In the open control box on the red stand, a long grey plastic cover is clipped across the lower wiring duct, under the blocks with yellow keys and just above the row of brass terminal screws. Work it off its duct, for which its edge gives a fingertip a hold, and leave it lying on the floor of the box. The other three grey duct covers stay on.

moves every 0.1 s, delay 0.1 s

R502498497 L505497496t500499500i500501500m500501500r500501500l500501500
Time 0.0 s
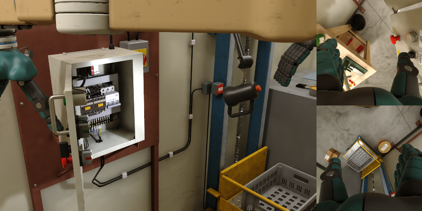C520 R624565495499600500400499508157t500404681i543593684m514593684r486593684l457593684e657527424 L411570416501600499600499491156t500597680i543407683m514407683r486407683l457407683e474500361

L501487494502497500500t500494500i500506500m500506500r500506500l500506500
L498472493504493499500t500488500i500512500m500512500r500512500l500512500
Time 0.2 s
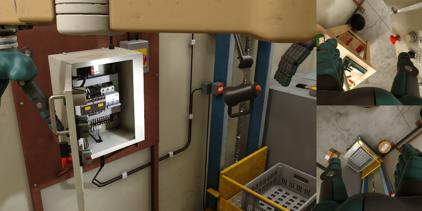C520 R624565496500600499400500508157t500404681i543593684m514593684r486593684l457593684e657527424 L410569416501600500600499493156t500595681i543409684m514409684r486409684l457409684e474499361

L498455492504490499500t500489500i500512500m500512500r500512500l500512500
L502442493504488499500t500495500i500499500m500499500r500499500l500499500
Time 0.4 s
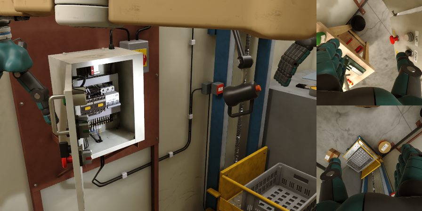C520 R624565495500600500400500508157t500404681i543593684m514593684r486593684l457593684e657527424 L408560416502600504600498500144t500587681i543418684m514418684r486418684l457418684e475494362

R502499498 L509436495503487499500t500493502i500502501m500502501r500502501l500502501
L519437498500488498500t500499500i500503500m500503500r500503500l500503500
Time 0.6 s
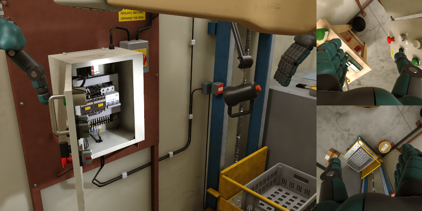C520 R624565495500600499400500508157t500404681i543593684m514593684r486593684l457593684e657527424 L408546416503600506599497510143t500585681i543416684m514416684r486416684l457416684e475487362

L532444504496489499500t500498499i500504499m500504499r500504499l500504499
L544452511492490500500i500503499m500503499r500503499l500503499
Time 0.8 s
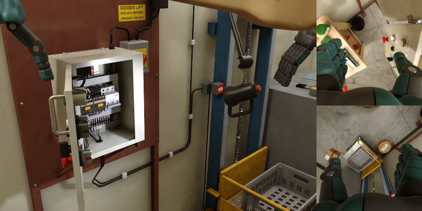C520 R624565496500600500400500508157t500404681i543593684m514593684r486593684l457593684e657527424 L413533418503600504598496519138t500583682i543420684m514420684r486420684l457420684e477480363

L551465514490491501500t500499500i500501500m500501500r500501500l500501500
L554477516491492501500t500488502i500506501m500506501r500506501l500506501
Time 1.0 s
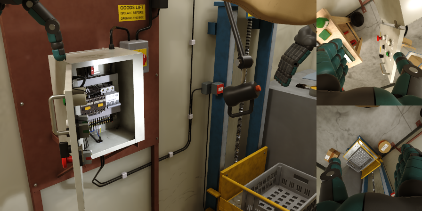C520 R624565496500600500400500508157t500404681i543593684m514593684r486593684l457593684e657527424 L423525422502600497596499526136t500583681i543421684m514421684r486421684l457421684e478476364

R501498497 L557486516492493502500t500501500i500501500m500501500r500501500l500501500
L561493517493494504500t500495501i500502500m500502500r500502500l500502500
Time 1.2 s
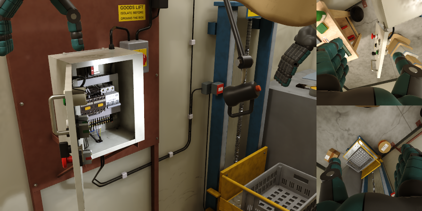C520 R624565496500600500400500508157t500404681i543593684m514593684r486593684l457593684e657527424 L434522427500599490595503532129t500578682i543423684m514423684r486423684l457423684e478475364

L564498516494494505500t500504498i500498499m500498499r500498499l500498499
L567503515497494506500
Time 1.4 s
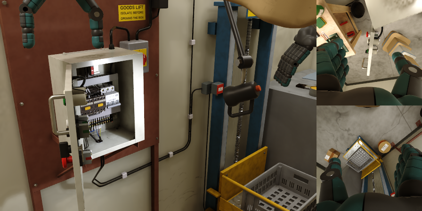C520 R624565496500600500400500508157t500404681i543593684m514593684r486593684l457593684e656527424 L447522432496599484593509536130t500579682i543423684m514423684r486423684l457423684e478477365

L566508513500495507500i500498500m500498500r500498500l500498500
L564514511502495506500t500502499
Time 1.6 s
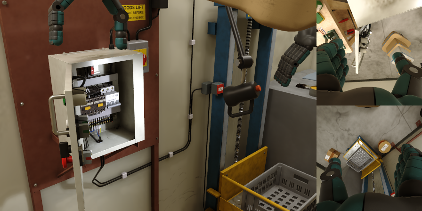C520 R624565496500600499400500508157t500404681i543593684m514593684r486593684l457593684e656527424 L461523435490598483590516540134t500581681i543422683m514422683r486422683l457422683e478477366

L562520511505495505500
L559526512508496504500
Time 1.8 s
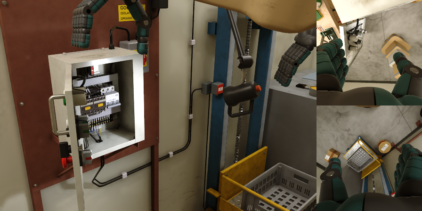C520 R624565496500600500400500508157t500404681i543593684m514593684r486593684l457593684e656527424 L474528438486598484587520545135t500582680i543421684m514421684r486421684l457421684e477482367

L555532512510497501500
L550538513512498498500
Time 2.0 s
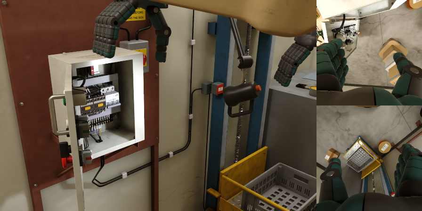C520 R624565496500600499400500508157t500404681i543593684m514593684r486593684l457593684e656527424 L485535442483598490585520548135t500582680i543421684m514421684r486421684l457421684e476487369

L545543514514499494500
L541547514515500491500
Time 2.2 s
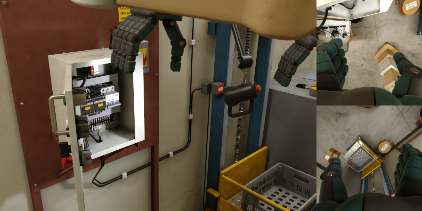C520 R624565496500600499400500508157t500404681i543593684m514593684r486593684l457593684e656527424 L495544445485599499585513551135t500582680i543421684m514421684r486421684l457421684e476490368

L536548514516500488500
L531548515517500485500
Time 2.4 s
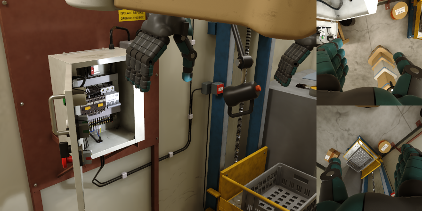C520 R624565496500600500400500508157t500404681i543593684m514593684r486593684l457593684e656527424 L502555449493599510586501552135t500582680i543421684m514421684r486421684l457421684e475490365

L526545514518500484500
L520539511518500484500
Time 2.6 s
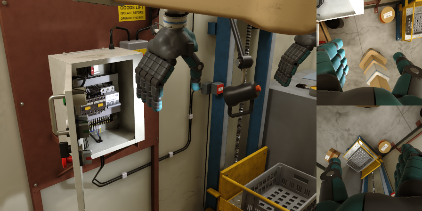C520 R624565495500600500400500508157t500404681i543593684m514593684r486593684l457593684e656527424 L508566453504597522585485551135t500582680i543421684m514421684r486421684l457421684e475487362

L516533509518499485500
L511529507519498485500
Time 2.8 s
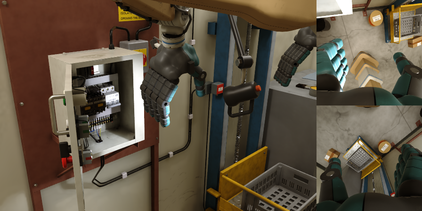C520 R624565496499600500400500508157t500404681i543593684m514593684r486593684l457593684e656527424 L511574457514593534582469549135t500582680i543421684m514421684r486421684l457421684e476484360

L507526505521497485500
L502522503522495486500
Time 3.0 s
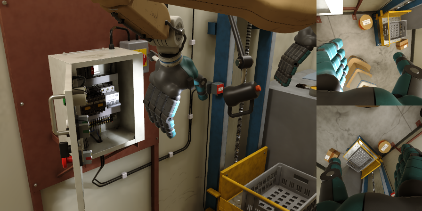C520 R624565496499600500400499508157t500404681i543593684m514593684r486593684l457593684e656527424 L513581459524585547576453545135t500582680i543421684m514421684r486421684l457421684e475486356

L500519500523493487500
L497515497523492488500
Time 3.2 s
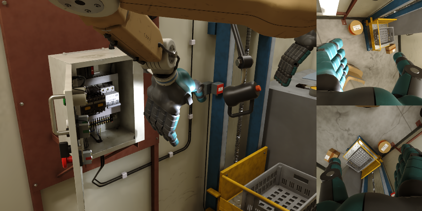C520 R624565496499600499400499508157t500404681i543593684m514593684r486593684l457593684e656527424 L513586460529573562569439539135t500582680i543421684m514421684r486421684l457421684e473496349

L495511494523491489500
L493507492522488491500
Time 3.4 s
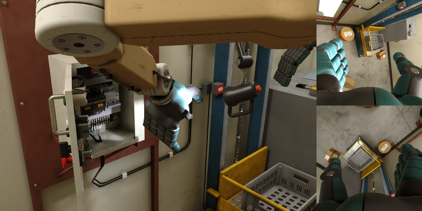C520 R624565495499600500400500508157t500404681i543593684m514593684r486593684l457593684e656527424 L511589460531559575561427532135t500582680i543421684m514421684r486421684l457421684e474509339

L492504491522486492500
L492501490521486492500
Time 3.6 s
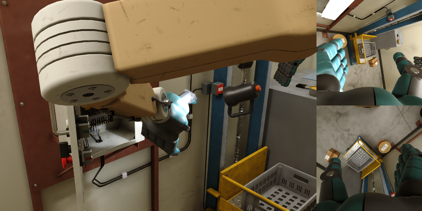C520 R624565495499600500400500508157t500404681i543593684m514593684r486593684l457593684e656527424 L509590459527544586553419525135t500582680i543421684m514421684r486421684l457421684e478521329

L491499488520485492500
L490497487520484492500
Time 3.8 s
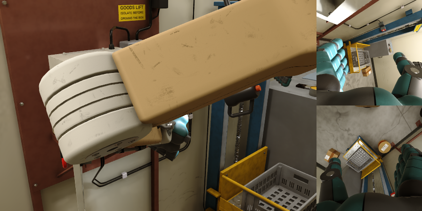C520 R624565495499600500400499508157t500404681i543593684m514593684r486593684l457593684e656527424 L506591456519528594545413517135t500582680i543421684m514421684r486421684l457421684e484533321

L490495487519483493500
L489494487518483493500
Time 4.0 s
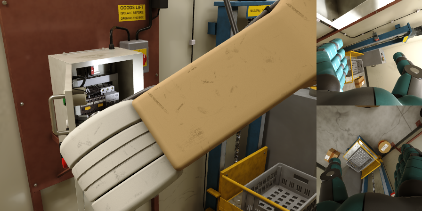C520 R624565495499600499400499508157t500404681i543593684m514593684r486593684l457593684e656527424 L503590454508514599539408509135t500582680i543421684m514421684r486421684l457421684e492544314

L487493488518483493500
L486493488518482493500
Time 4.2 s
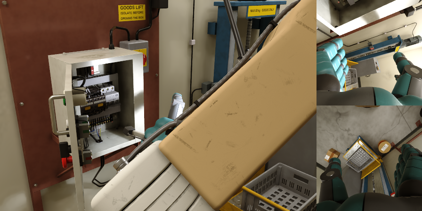C520 R624565495499600499400499508157t500404681i543593684m514593684r486593684l457593684e656527424 L500589451496500600533406501135t500582680i543421684m514421684r486421684l457421684e501553310

L485493488518482493500
L483493489518482494500
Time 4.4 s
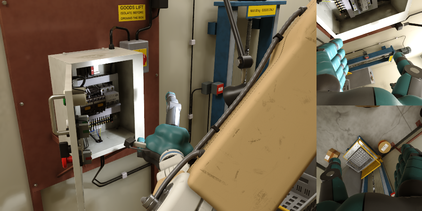C520 R624565495499600499400500508157t500404681i543593684m514593684r486593684l457593684e656526424 L496587449482487597528404492135t500582680i543421684m514421684r486421684l457421684e509561309

L481493489518481494500
L481493490518481495500
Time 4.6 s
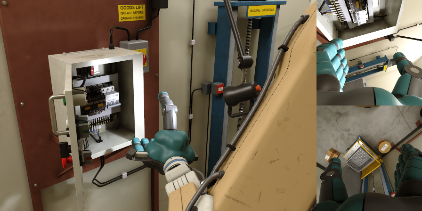C520 R624565495499600500400500508157t500404681i543593684m514593684r486593684l457593684e656526424 L492586447468475591526405483135t500582680i543421684m514421684r486421684l457421684e517567311

L480494491518482496500
L482494492517483497500
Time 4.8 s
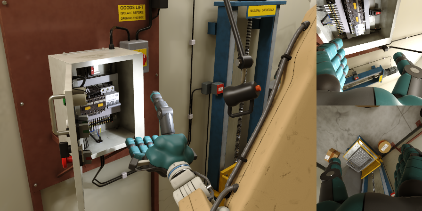C520 R624565495499600500400500508157t500404681i543593684m514593684r486593684l457593684e656526424 L487585445455465582526407474135t500582680i543421684m514421684r486421684l457421684e522573315

L485494494514486498500
L490495496509491499500
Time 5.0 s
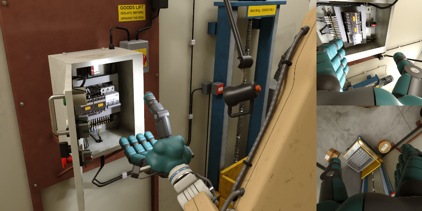C520 R624565496499600500400500508157t500404681i543593684m514593684r486593684l457593684e656526424 L483584444447457573528410467135t500582680i543421684m514421684r486421684l457421684e525576320

L496497498504496499500
hold
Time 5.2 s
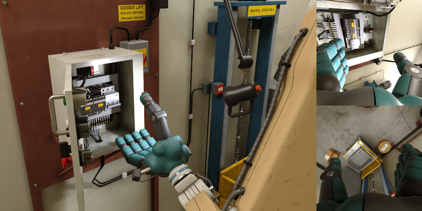C520 R624565496499600500400500508157t500404681i543593684m514593684r486593684l457593684e656527424 L482584443444455569528411465135t500582680i543421684m514421684r486421684l457421684e526577322

hold
hold
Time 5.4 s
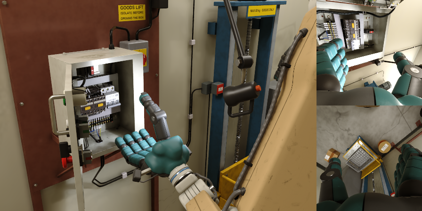C520 R624565495499600500400500508157t500404681i543593684m514593684r486593684l457593684e656527424 L482583443444455569528411465135t500582680i543421684m514421684r486421684l457421684e526578322

hold
L501497499
L501496498
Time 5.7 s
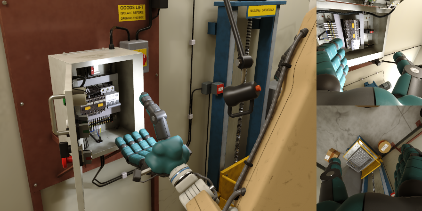C520 R624565495500600500400500508157t500404681i543593684m514593684r486593684l457593684e656527424 L482583443444455569528411465135t500582680i543421684m514421684r486421684l457421684e526578322

L502496498
hold
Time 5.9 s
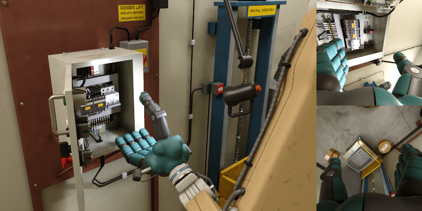C520 R624565496500600499400500508157t500404681i543593684m514593684r486593684l457593684e656527424 L482583443444455569528411465135t500582680i543421684m514421684r486421684l457421684e526577322

hold
hold
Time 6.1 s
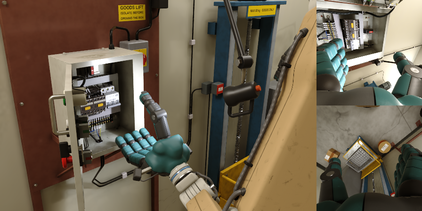C520 R624565495499600500400500508157t500404681i543593684m514593684r486593684l457593684e656527424 L482583443444455569528411465135t500582680i543421684m514421684r486421684l457421684e526577322

L486498510501498501500
L471499522502497502500
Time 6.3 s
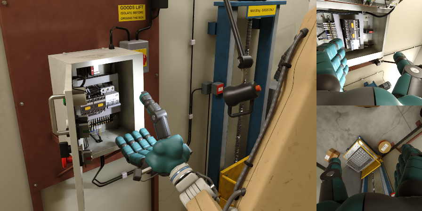C520 R624565495499600500400499508157t500404681i543593684m514593684r486593684l457593684e656527424 L480583445443454568529411465135t500582680i543421684m514421684r486421684l457421684e525577324

L466499531503499503500
L467501533503500503500
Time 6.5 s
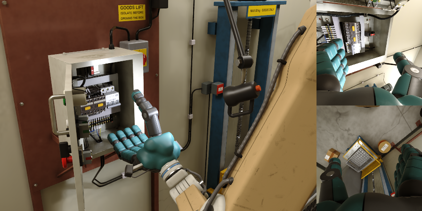C520 R624565496499600500400500508157t500404681i543593684m514593684r486593684l457593684e656526424 L472583452444451567531413463135t500582680i543421684m514421684r486421684l457421684e520577334

L470500533503499503500
L472500532503499502500
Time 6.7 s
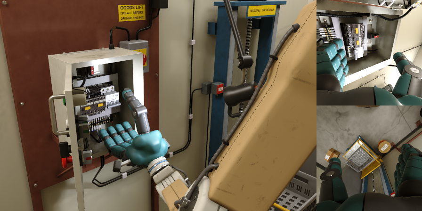C520 R624565496500600500400500508157t500404681i543593684m514593684r486593684l457593684e656527424 L465584459445448565534415460135t500582680i543421684m514421684r486421684l457421684e518577344

L476499528502499502500
L481499521
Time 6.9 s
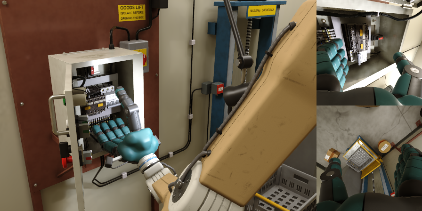C520 R624565496499600500400499508157t500404681i543593684m514593684r486593684l457593684e656527424 L459584466446445564536416459135t500582680i543421684m514421684r486421684l457421684e516577355

L487499514500500500500
L492498508
